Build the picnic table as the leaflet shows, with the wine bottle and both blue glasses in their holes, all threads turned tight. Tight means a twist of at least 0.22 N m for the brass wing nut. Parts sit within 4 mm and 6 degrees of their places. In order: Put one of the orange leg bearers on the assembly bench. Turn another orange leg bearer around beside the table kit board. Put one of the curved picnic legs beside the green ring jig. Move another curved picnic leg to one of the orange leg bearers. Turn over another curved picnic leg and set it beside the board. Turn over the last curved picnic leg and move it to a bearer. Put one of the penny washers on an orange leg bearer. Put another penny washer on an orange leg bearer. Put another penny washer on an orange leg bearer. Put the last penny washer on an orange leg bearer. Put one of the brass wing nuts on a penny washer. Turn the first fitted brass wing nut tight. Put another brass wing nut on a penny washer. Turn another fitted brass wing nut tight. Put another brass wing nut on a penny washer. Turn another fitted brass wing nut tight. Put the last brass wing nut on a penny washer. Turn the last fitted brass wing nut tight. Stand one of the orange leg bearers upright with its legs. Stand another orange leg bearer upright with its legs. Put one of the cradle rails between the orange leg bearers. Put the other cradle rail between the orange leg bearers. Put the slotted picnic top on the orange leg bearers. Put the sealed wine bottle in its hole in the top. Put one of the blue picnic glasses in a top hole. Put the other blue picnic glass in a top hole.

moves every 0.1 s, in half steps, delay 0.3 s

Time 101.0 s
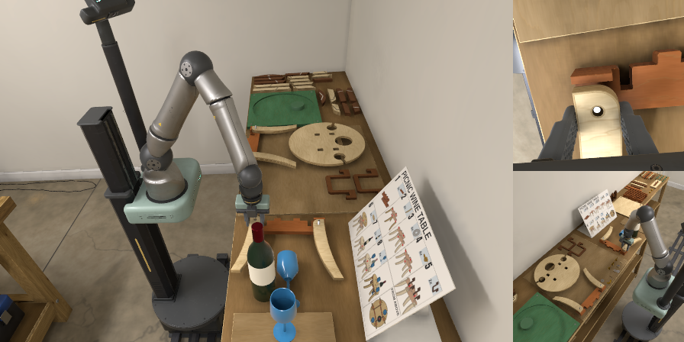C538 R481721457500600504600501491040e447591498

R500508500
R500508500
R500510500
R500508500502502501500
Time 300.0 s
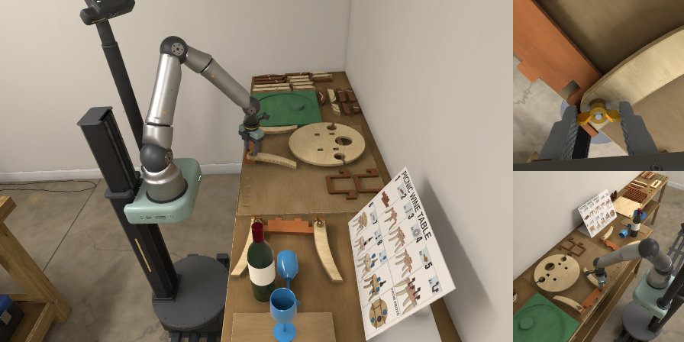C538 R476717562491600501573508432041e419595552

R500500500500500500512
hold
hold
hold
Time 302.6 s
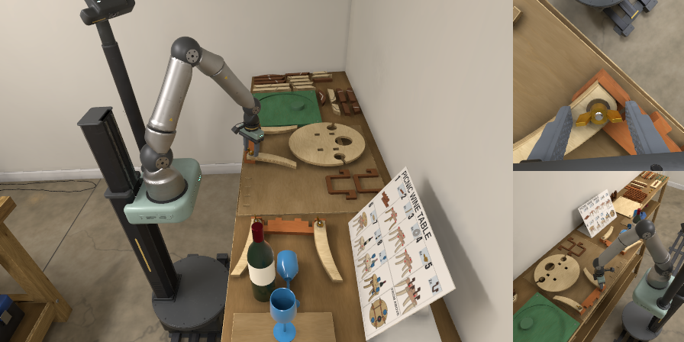C538 R476717562490600501422492562053e435589529

R500500500511390498500
R500500500510390499500
R500500500510390499500
R500500500510390499500
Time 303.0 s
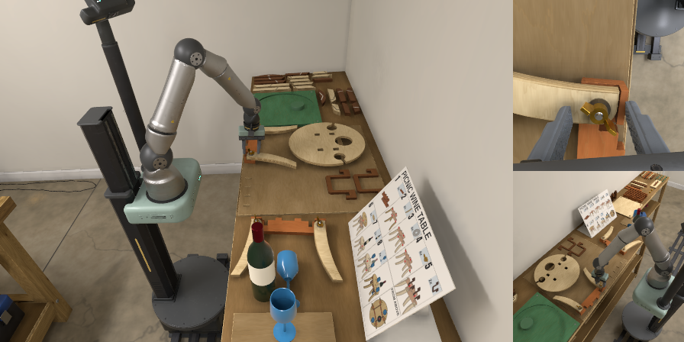C538 R477717562490600501402491483053e438589524

R498500499510398499500
R500500500507438500500
R500500500503478499500
hold
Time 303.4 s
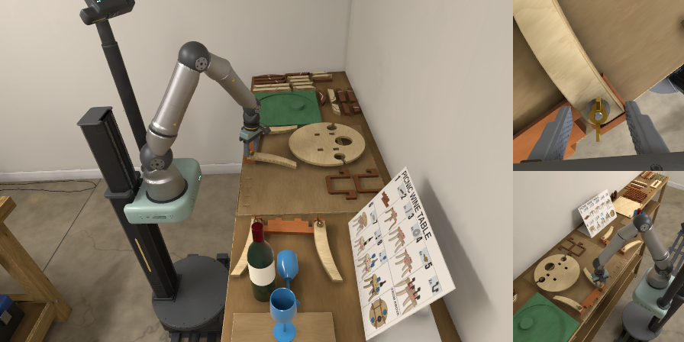C538 R476717562490600500448495415053e443590518

hold
R500500500502500501460
R500500500502498501460
R500500500500498500460
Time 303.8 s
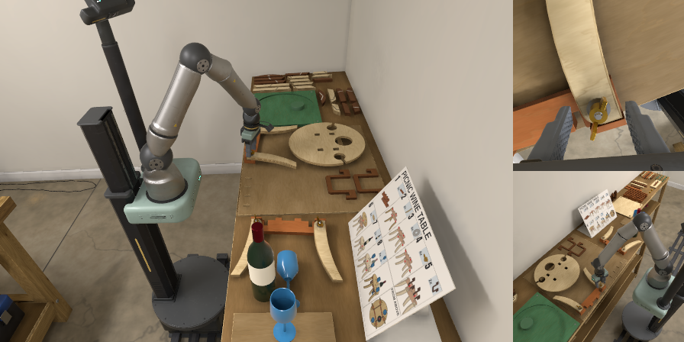C538 R476717562490600501465497406053e444591516

R500500500500508500483
R500500500496548500500
R500500500492588502500
R500500500490606501500
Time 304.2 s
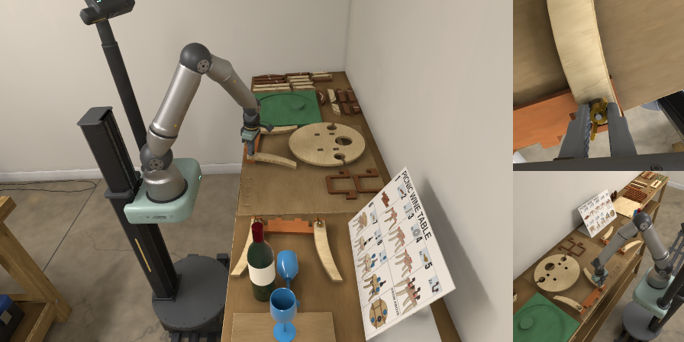C538 R476717562490600501465498406016e444591516

R500500500489610502500e476494534
R500500500489612502500
R500500500489612502500
R500500500489610502500
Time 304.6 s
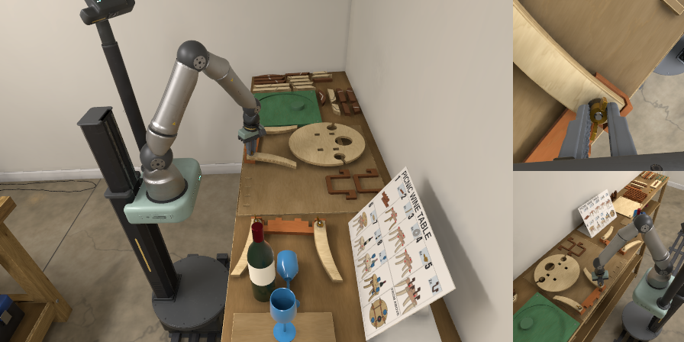C538 R476717562490600502415493448016e441590519

R500500500489610502500
R499500502489610502500
R499500502489610502500
R500500500489610502500
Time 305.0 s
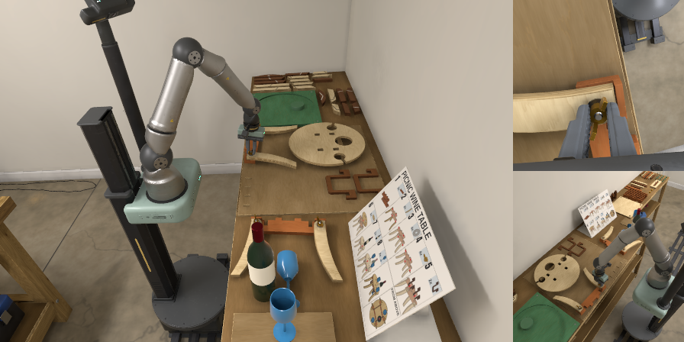C538 R476717562490600502402490520016e437589526

R500500500489610502500
R500500500489610502500
R500500500489610502500
R500500500490610501500
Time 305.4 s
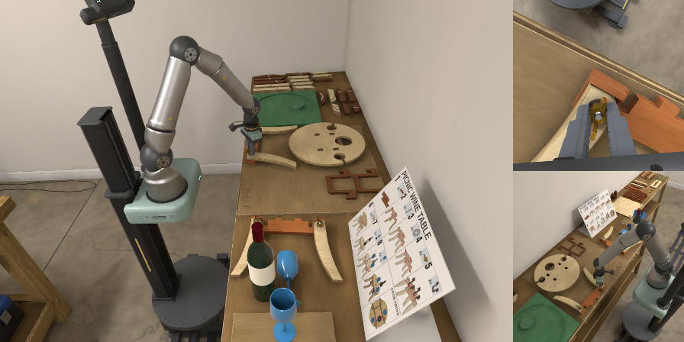C538 R476717562490600502460495592016e433589531

R500500500490610501500e479506532
R500500500489612502500
R500500500489612502500
R500500500490610501500
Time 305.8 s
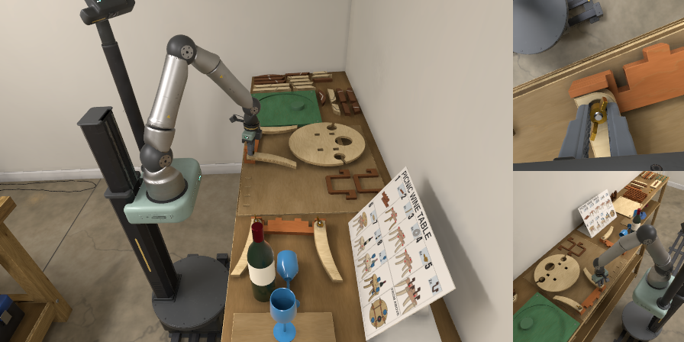C538 R476717562491600501542503591016e429590536

R500500500490610501500
R500500500489610502500
R500500500489610502500
R500500500489610502500
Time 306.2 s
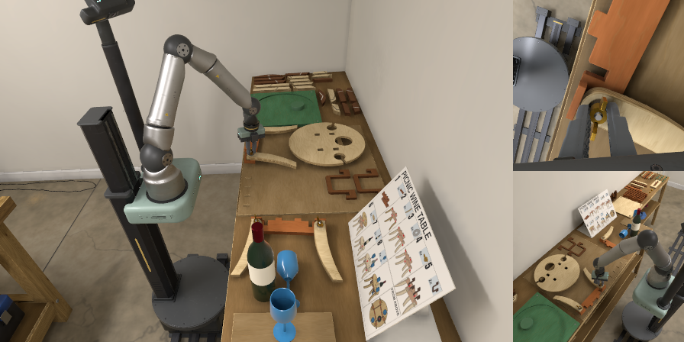C538 R476717562491600502596509527016e425591543

R500500500490602501500e476516537
R500500500493564500500
R500500500497522501500
hold
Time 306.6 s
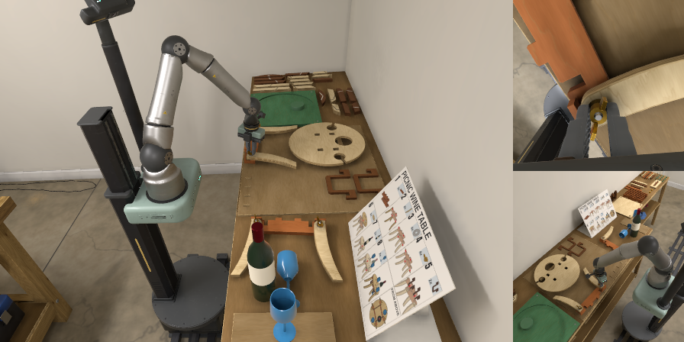C538 R476718562490600502584509446016e421593550

hold
R500500500500500500537
hold
hold
hold
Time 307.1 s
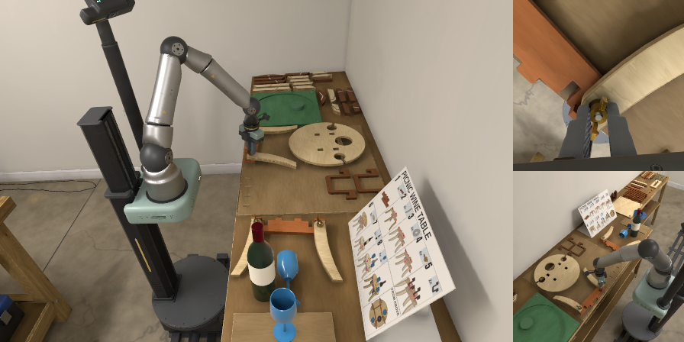C538 R476718562490600501572508431016e419595553

hold
hold
R500500500500492500500
R500500500506450499500
R500498500510408499500
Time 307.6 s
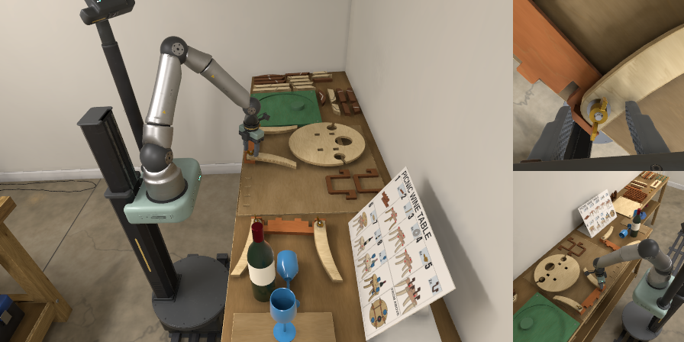C538 R476718562490600501572508431053e419595553

R501496498510390499500
R500496500511386498500
R500496500511386498500
R500496500511386498500
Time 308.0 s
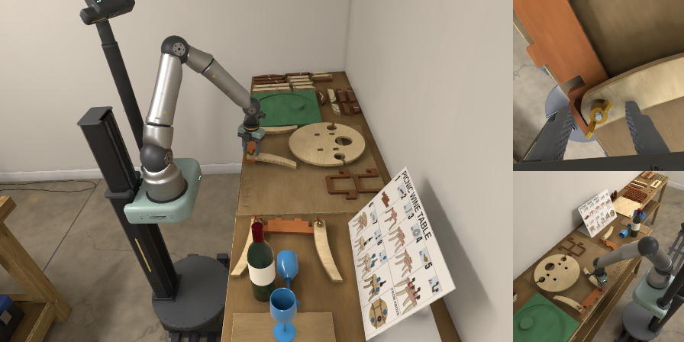C538 R476717562490600502592510462053e421593550

R502496501510386499500
R500496500510386499500
R500496500510388499500
R500498500510388499500
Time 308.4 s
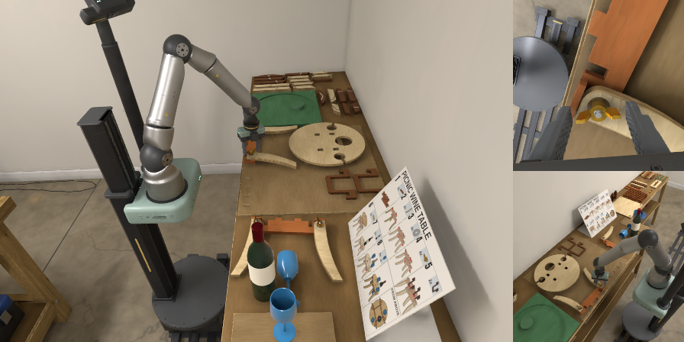C538 R476717562491600501588507547053e425590542

R500498500512386500500e512496477
R500496500512386500500
R500496500511386498500
R501498498511386498500
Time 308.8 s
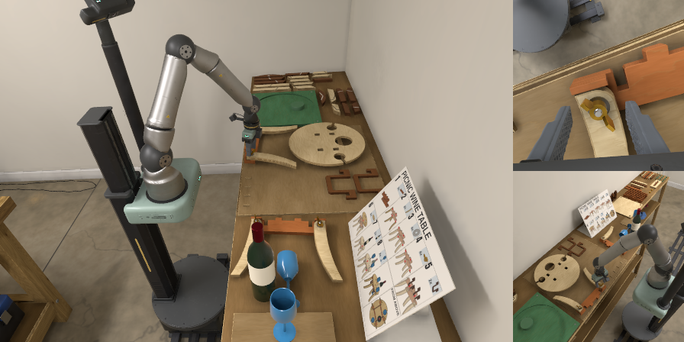C538 R477716562491600501521501598053e429589535

R498500499510386499500
R500500500510386499500
R500500500512388500500
R500500500512388500500
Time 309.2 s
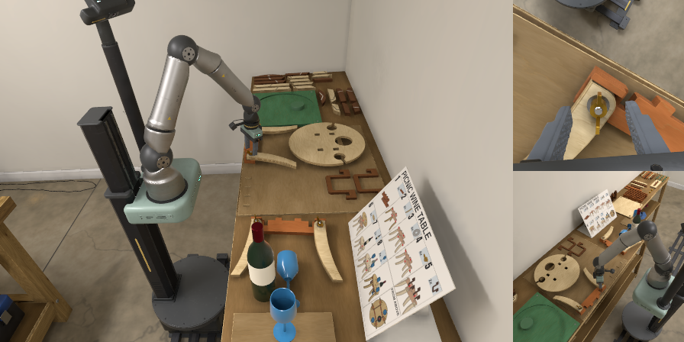C538 R477715562491600501438493578053e432588530

R500500500511386498500
R500500500511386498500e515502481
R500500500510386499500
R500500500510386499500
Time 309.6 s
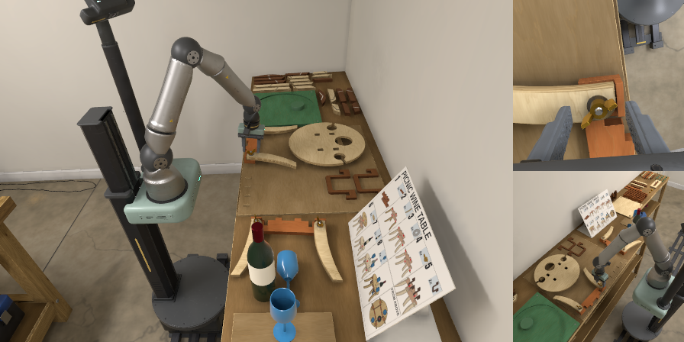C538 R477715562490599501401490502053e436588524

R500500500513386499500
R500500500513386499500
R500502500510386499500
R500500500510394499500
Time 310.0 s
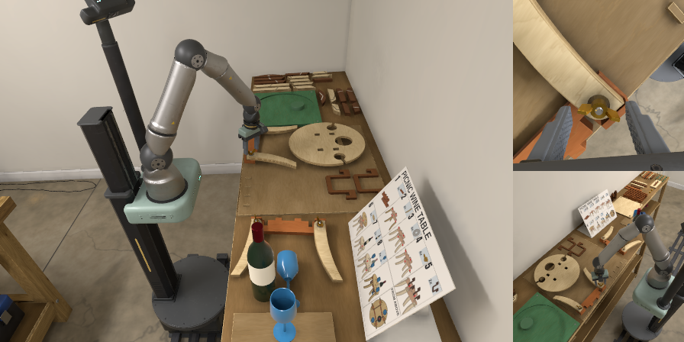C538 R477715562490600501435494424053e440589519

R500500500507436500500e508502488
R498500499503478499500
R499500502
hold
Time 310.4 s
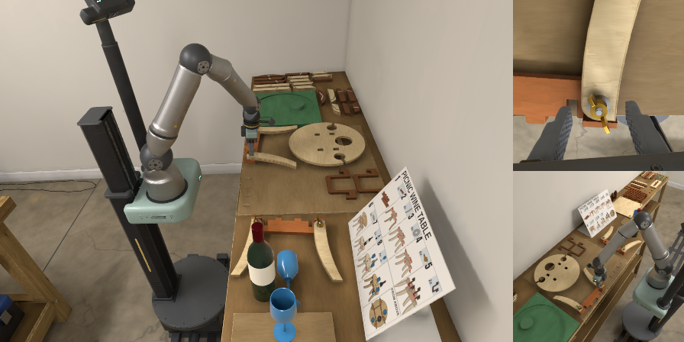C538 R477715562490600500505501400053e445591513

R500500500500502500460
R500500500500502500460
R501500498502502501474
hold
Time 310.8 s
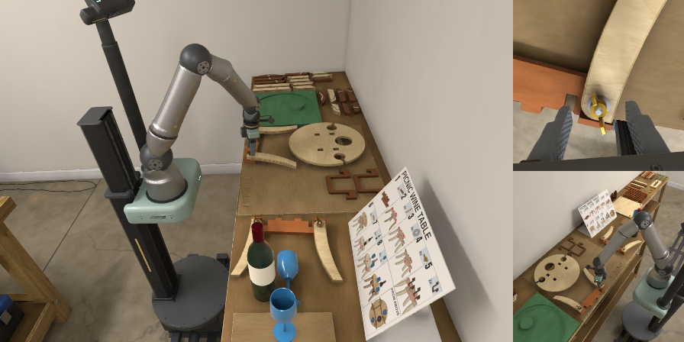C538 R477715562490600501524503403053e445590513

R500500500500508500500
R500500500496546500500
R500500500490588501500
R500500500489608502500
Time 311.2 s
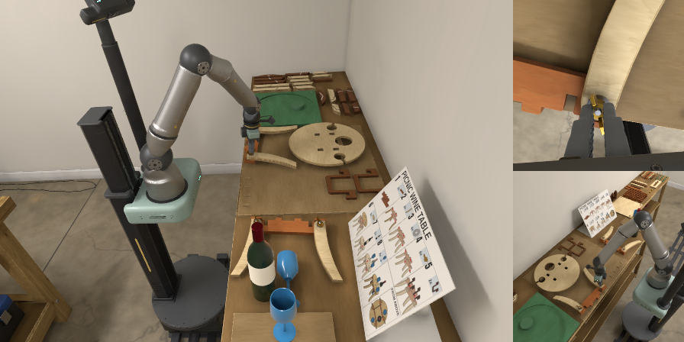C538 R477715562490599502523504403009e445590512

R500500500489612502500
R500500500490610501500
R500500500490610501500
R500500500489612502500
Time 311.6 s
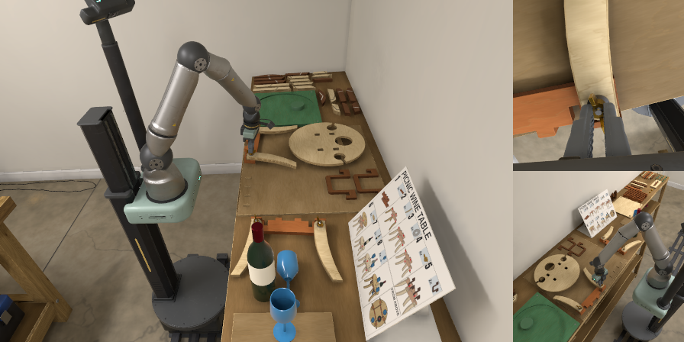C538 R477715562490600502468498405010e442589516

R500500500489612502500
R500500500489610502500
R500502500489610502500
R500506500489612498500
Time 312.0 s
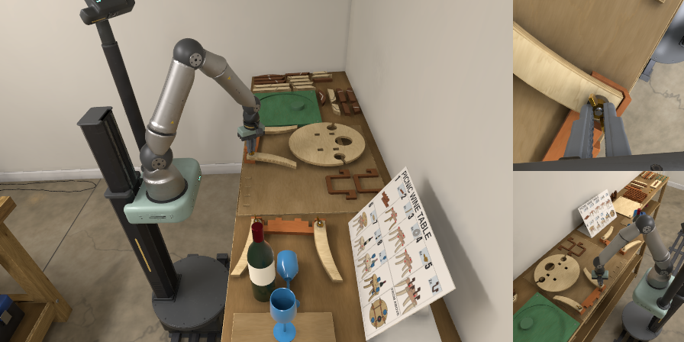C538 R477715562491600502408492462010e438588522

R497512501492612495500e473500535
R494514501493610493500
R497518501493612493500
R497522501494612494500
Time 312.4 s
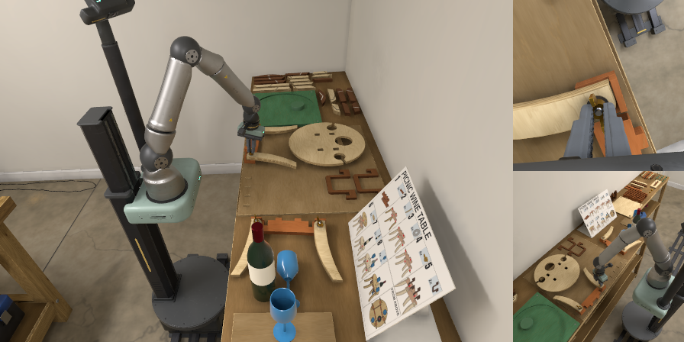C538 R477716562492600502411492545010e434588527

R499526502496608495500
R500526500499592497500
R500526500500574500500
R500526500500568500500
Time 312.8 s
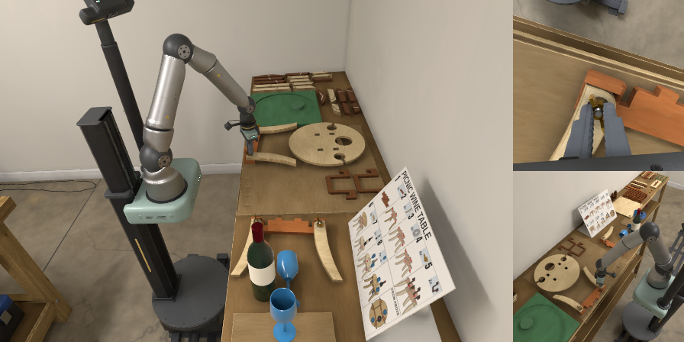C538 R475716562498600501476499597010e427587534

R500526500500566500500
R500526500499566502500
R500526500499562502500
R500526500499538502500
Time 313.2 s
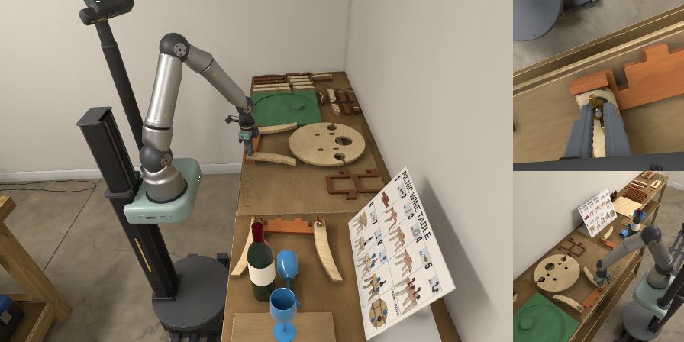C538 R475716562500600501537499593010e424588538

R499526502500514500500
R497526501500504500497
hold
hold
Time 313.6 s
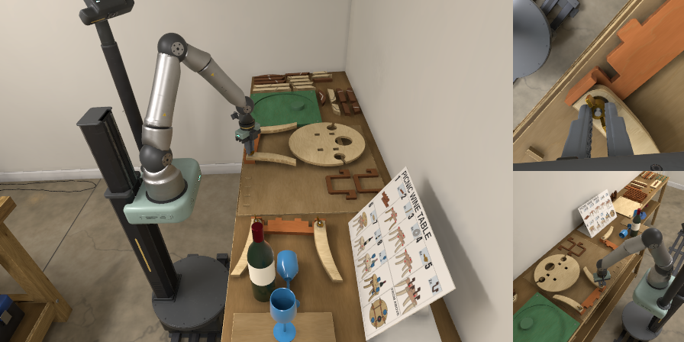C538 R476716562501600501570499572012e422589541

hold
R499524502499502502510
R500522500500502504503
R498520496501500506500
R503514499502498504500
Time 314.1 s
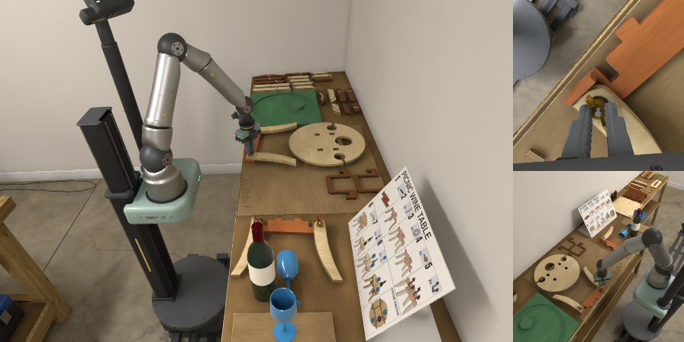C538 R476716562501600501571499570013e421589541

R504508500500498507500
R506502502502500508500
R506498502503500507500
R504496500501498506500
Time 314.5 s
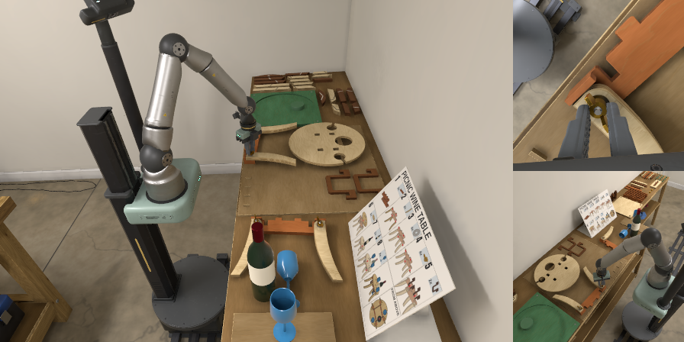C538 R476717562497600501572501569016e423589540

hold
hold
hold
hold
